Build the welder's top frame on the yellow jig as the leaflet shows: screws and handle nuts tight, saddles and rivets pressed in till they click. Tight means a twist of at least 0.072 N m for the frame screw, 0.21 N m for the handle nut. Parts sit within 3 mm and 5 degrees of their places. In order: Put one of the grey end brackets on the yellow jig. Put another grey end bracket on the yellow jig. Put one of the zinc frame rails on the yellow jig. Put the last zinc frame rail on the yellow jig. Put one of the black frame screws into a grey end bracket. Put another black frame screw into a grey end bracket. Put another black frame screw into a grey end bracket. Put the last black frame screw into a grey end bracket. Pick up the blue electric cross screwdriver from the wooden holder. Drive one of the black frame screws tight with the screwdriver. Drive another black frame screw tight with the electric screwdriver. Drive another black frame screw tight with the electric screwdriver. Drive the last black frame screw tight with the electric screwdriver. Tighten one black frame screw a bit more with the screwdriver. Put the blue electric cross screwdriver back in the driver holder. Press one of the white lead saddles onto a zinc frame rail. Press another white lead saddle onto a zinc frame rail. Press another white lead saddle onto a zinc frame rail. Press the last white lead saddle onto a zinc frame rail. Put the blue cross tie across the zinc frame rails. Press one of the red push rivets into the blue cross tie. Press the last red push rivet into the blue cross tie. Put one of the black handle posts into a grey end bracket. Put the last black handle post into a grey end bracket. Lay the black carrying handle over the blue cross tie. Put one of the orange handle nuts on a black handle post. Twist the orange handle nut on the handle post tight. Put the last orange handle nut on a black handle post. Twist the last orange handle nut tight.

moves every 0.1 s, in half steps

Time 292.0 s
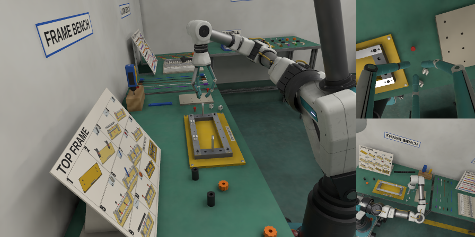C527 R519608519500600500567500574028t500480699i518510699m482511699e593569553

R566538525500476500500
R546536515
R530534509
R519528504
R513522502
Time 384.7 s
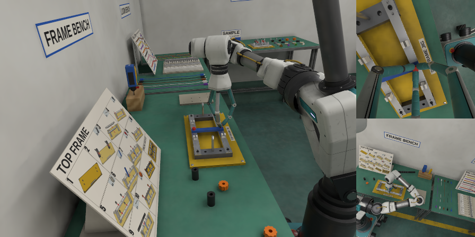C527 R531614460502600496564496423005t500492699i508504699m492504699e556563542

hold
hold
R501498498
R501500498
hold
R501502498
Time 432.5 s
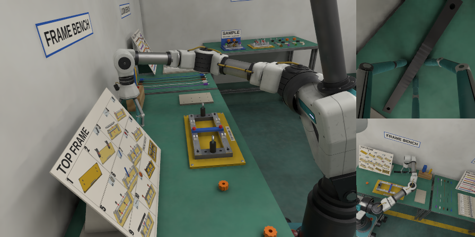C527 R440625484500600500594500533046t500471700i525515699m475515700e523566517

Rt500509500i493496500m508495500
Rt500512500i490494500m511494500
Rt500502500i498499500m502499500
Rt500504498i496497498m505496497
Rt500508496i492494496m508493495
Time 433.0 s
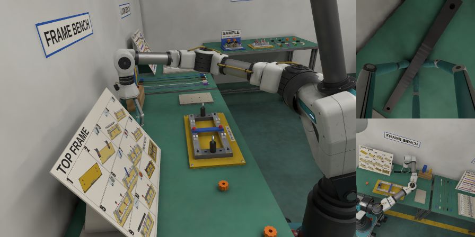C527 R440626484500600500594500533031t500478699i519512699m483511699e523566517

Rt500511496i489492496m511491495
Ri492493497m508492497
Rt500512497i493492498m508492498
Ri495492498m507491498
Rt500511497
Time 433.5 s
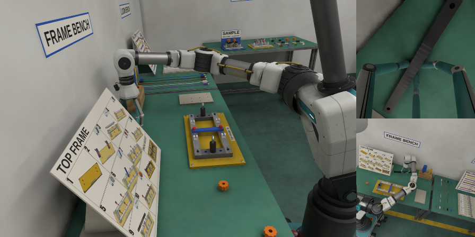C527 R440626484500600500594500533026t500478699i515510698m485510698e523566517

Ri491493497m510492496
hold
R502494497
R502492497i494493497m507492497
R501486498
R503484500
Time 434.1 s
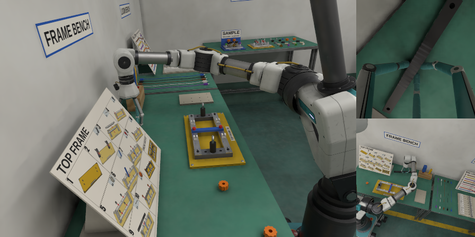C527 R440625484500600500594500533024t500478699i513510698m488510698e523566517

R503480500
R504480498
R504474498
R507470497
R508468499
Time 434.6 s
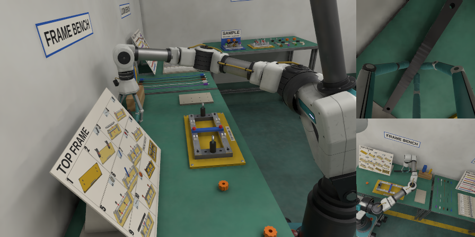C527 R441620484500600500594500533024t500478699i513510698m488510698e523564517

R508468499
R506472499
R504478498
R504486498
hold
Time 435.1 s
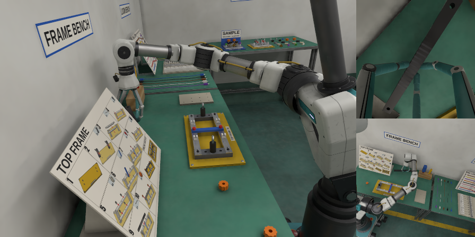C527 R441616484500600500594500533023t500478699i513510698m488510698e523562517

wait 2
R508490499
R513484499
R522476501500502500500
R528470498500504500500
R539462501500506500500
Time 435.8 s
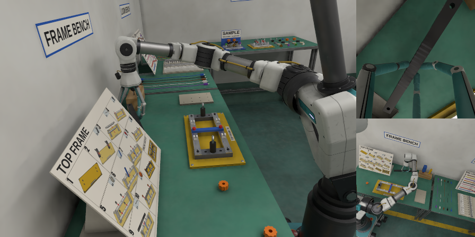C527 R444613484500600500595500532023t500478699i513510698m488510698e525561519

R549456500
R559458500501506498500
R567464496501508498500
R572468495501508498500e539486535
R575468494500508500500e545476537
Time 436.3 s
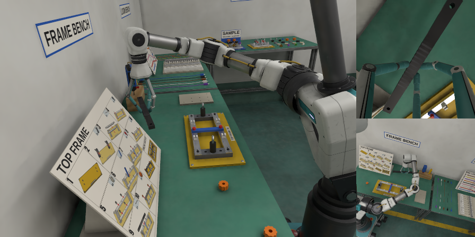C527 R455606484500600500596500528023t500478699i513510697m488510698e532558525

R575470492500508500500
R574472486498508499500
R572480478500508497500
R572488471500508497500
R573494466500508500500e528498520
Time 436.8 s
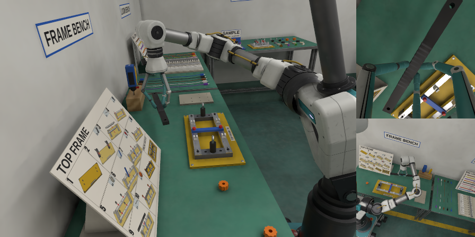C527 R472600481500600500598500522023t500478699i513510697m488510698e541555532

R575496467500508500500
R575494467500510500500
R573496466500510497500
R572498465500510497500
R572496465498508499500
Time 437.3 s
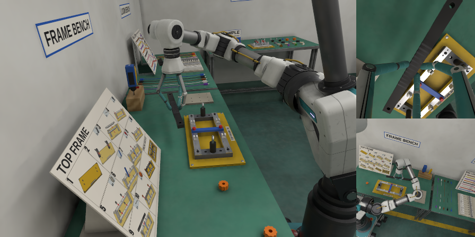C527 R489600473500600500599500514023t500478699i512510697m488510698e546555535

R574494464500508500500
R572494465500508500500
R572496465500508497500
R572496465500508497500e514494508
R573496466498510499500
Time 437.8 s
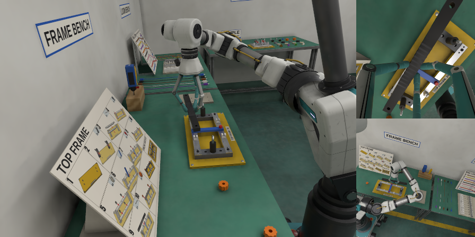C527 R503600467500600500600500509023t500478699i512510697m488510698e549554537

R570496467500508500500
R559500473500506500500
R542502479501504498500
R530502485
R524502487498502499500
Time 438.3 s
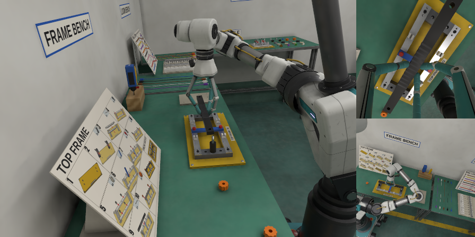C527 R517601460500600500600500503023t500478699i512510697m488510698e550552537

R517502490498502499500
R513500492
hold
R505498496
hold
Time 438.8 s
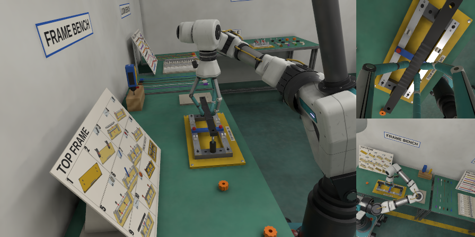C527 R519601459500600500600500502023t500478699i512510697m488510698e550553537

hold
hold
R500498497
R500502497
R501504496
R501504496
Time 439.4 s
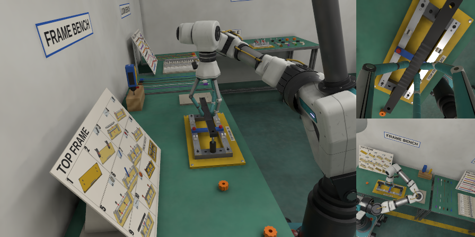C527 R519602459501600500600500502023t500478699i512510697m488510698e550553537

Ri496493498m505491497
hold
hold
R502498497
R502500497
hold
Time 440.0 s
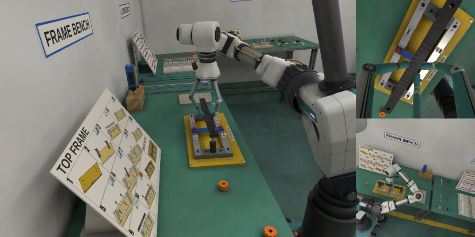C527 R519603459500600500600500502023t500478699i512510697m489510697e550553537

R501502498
hold
R501502498
Rt500511497i495493498m505491498
R501502498
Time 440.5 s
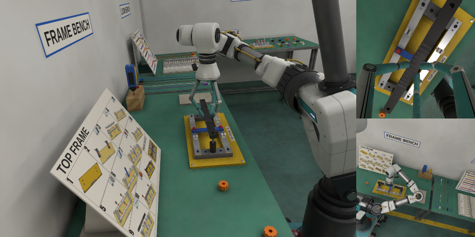C527 R519604459501600500600499502020t500479698i512509697m489509697e550554537

hold
R501502498
hold
hold
hold
R502500497
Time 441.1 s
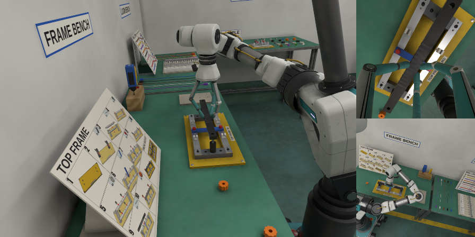C527 R519604459501600500600499502020t500480698i511509697m490509698e550554538

hold
R502504497
R501506498
R501508498
R502508497
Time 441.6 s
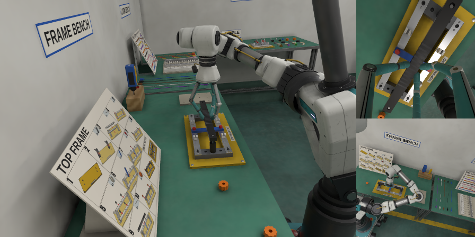C527 R519606459500600500600500502020t500480698i511509697m490509698e550555538

R502508497i497492498m505491497
R502510497
R502512497
R502512497
R502506497
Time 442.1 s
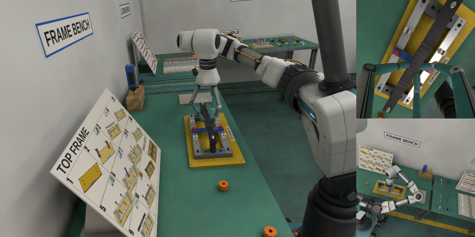C527 R519608459501600500600500502019t500479698i511509697m490509697e550556538

R501506498
R501506498m503490497
hold
R502500497
hold
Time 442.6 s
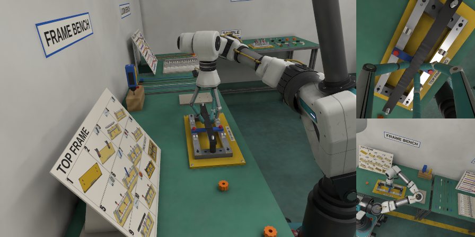C527 R519610459500600500600500502019t500479698i511509697m490509697e550557538

hold
R500500497
R500502497
hold
R500502497
hold
Rm502490498
hold
R500502497t500508498i498494499m502493499
Rt500503500i499498500m500497500
Rt500499500i501500500m499500500
Rt500498500i501500500m499500500
Rt500498500i502500500m498501500
Rt500498500i503501500m497501500
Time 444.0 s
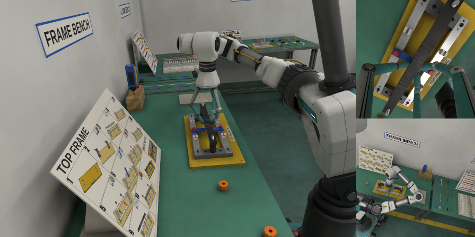C527 R518610459500600500600500502023t500477699i512511697m490511697e550557538

Rt500494500i508503500m492503500
Rt500493500i514505501m485505501
Rt500495501i515504502m485504502
Ri508502502m492502502
Ri502500501m498500501
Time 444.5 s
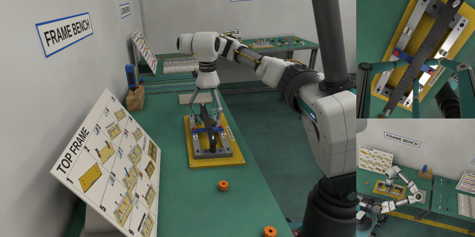C527 R518610459500600500600500502049t500470699i528516699m473516699e550557538

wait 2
R502492497i498499500m501499500
R502486497t500505499i495497499m505497499
R501478498t500501500i499499500m501499500
R502472497e507484500
R504466488502494501500
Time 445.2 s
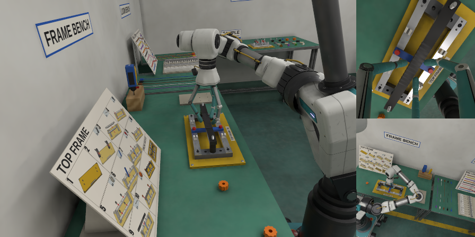C527 R518607459500600500600500502044t500472699i525514699m476514699e550555538

R503462475502486501500t500499500
R503462461500476500500
R503466451500470500500
R505478447500464500500
R505488445500458500500
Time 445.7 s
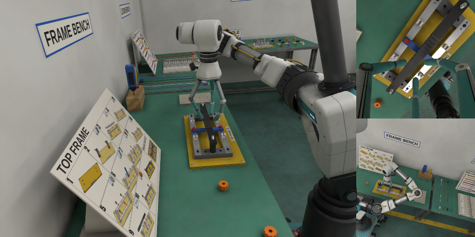C527 R518601452500600500598500517045t500471699i525514699m475514699e543550532

R507496446500456500500
R507498446500454500500
R507498446500454500500
R505498445500456500500
R505498445500456500500
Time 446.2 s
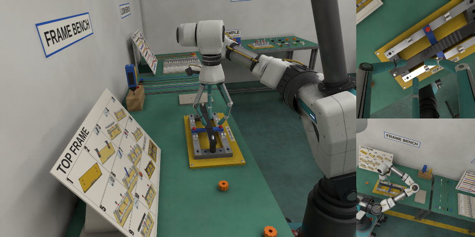C527 R519600439500600500585500553045t500471699i525514699m475514699e533548522

R505498445500456500500e465498460
R505498445500454500500
R507496446500454500500
R507498446498454499500
R505498447498456499500
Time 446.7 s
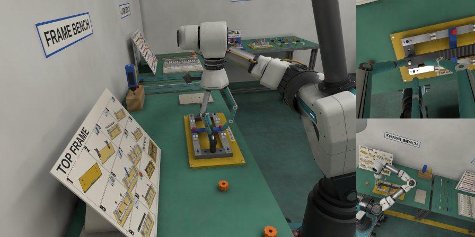C527 R519600427500600501561499579045t500471699i525514699m475514699e524547512

R504500446499456502500
R504502446499456502500
R504508446500454500500e473506459
R504512449500454500500
R504514449500456500500
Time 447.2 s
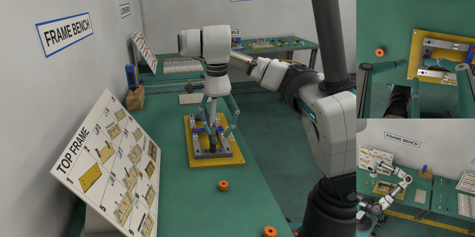C527 R519601415500600501531499595045t500471699i525514699m475514699e517547501

R506514450500456500500
R505514452500456500500
R505514452500454500500
R506514450500454500500
R506516450499454502500
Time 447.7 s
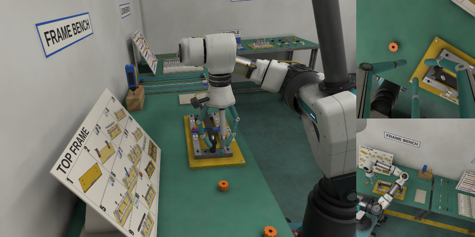C527 R520605404500600501496499600045t500471699i525514699m475514699e511550489

R504516449499456502500
R503514451500456500500
R503516451500456500500
R505516452500456500500
R503520458500462500500
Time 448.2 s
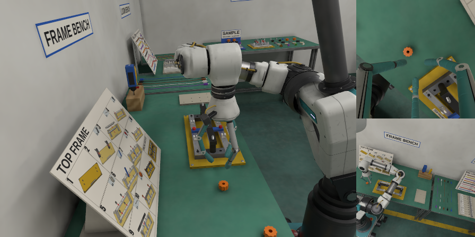C527 R520608394500600501465499594045t500471699i525514699m475514699e506554478

R503524465500470500500
R501528471498478499500
R501530474499482502500
R501526478499486502500
R502520484500488500500
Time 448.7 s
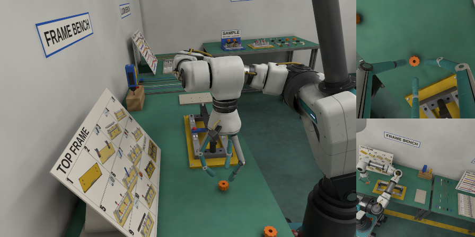C527 R520615387500600501446499584045t500471699i525514699m475514699e504558472

hold
hold
R502498497
hold
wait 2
R501504498
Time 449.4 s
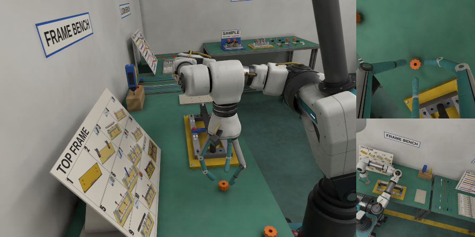C527 R520617386500600501443500582045t500471699i525514699m475514699e504559471

R502510497
R501518496
R501524496
R502524497
R502522497
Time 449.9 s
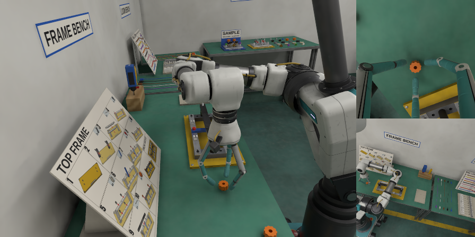C527 R520621385500600501443500582045t500471699i525514699m475514699e503561471

R502516497
R501514498
R501512498e500504507
R501508498
R501504498
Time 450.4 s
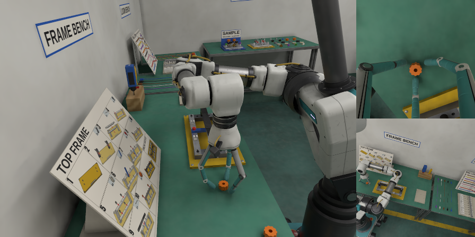C527 R520624385500600501443500582045t500471699i525514699m475514699e503563471

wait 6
R501500498
hold
hold
hold
Rt500503500i498499500m502499500
Rt500508500i493496500m507496500
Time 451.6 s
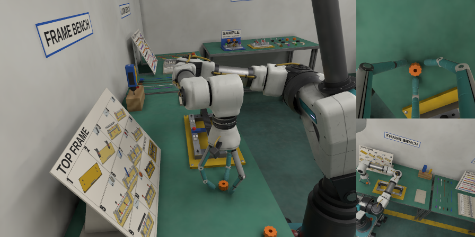C527 R520625385500600501443500582043t500473699i524514699m476514699e503563471

Rt500512500i490495500m510494500
Rt500512500i490495500m510494500
Rt500503499i496498499m503498499
Rt500506497i493496497m508495497
Rt500507497i491494496m510494496
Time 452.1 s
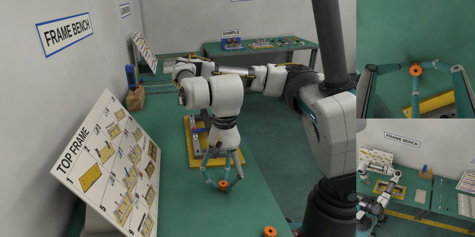C527 R520625385500600501443500582024t500482699i516509699m484510699e503563471

Rt500506499i494496498m507495498
Rt500505499
hold
hold
R502494497
R502490497
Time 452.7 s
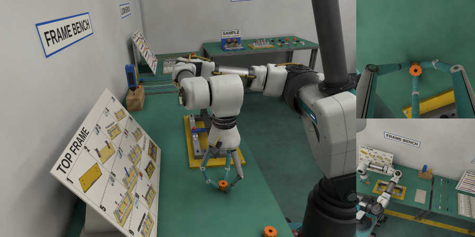C527 R520625385500600501443500582023t500482699i516509699m484509699e503563471

R502484497
R501478498500498500500
R500470503500484500500
R500464507500470500500
R499458509500460500500
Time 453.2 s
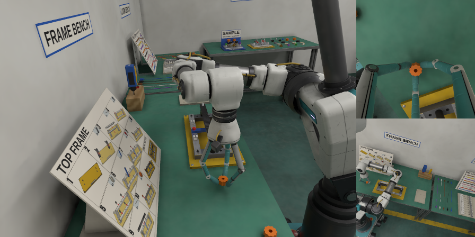C527 R520620386500600500437500577023t500482699i516509699m484509699e503561472

R497458510500458500500e507472517
R496460512500456500500e511460523
R497462515500456500500
R495468521500454500500
R494472525502454501500e511484533
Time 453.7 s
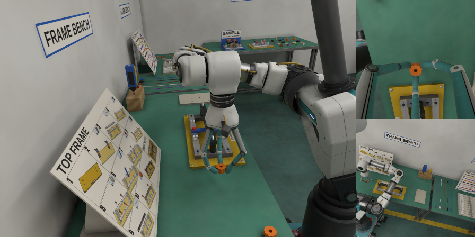C527 R519611389500600500414500552023t500482699i516509699m484509699e505555476

R495476528502454501500e515472538
R496474529502456501500
R496476529500456500500
R494476530501456498500e513490536
R495476528501456498500e518478540
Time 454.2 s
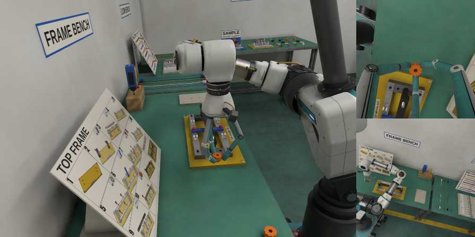C527 R518606396500600500402500519023t500482699i516509699m484509699e508551483

R496476529500456500500
R494478530500456500500
R492478531500454500500e516492536
R494482530502454501500e519482538
R496486529502456501500
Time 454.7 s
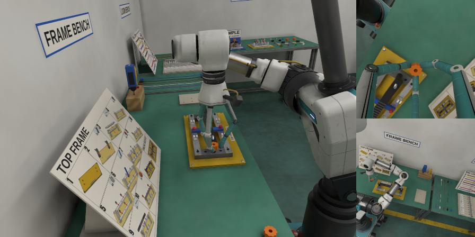C527 R517601403499600500401499484023t500482699i516509699m484509699e512546491

R498494528501456498500
R496496529501456498500e508514533
R496494529500454500500e518496537
R496494529502454501500e522488538
R495496528502456501500
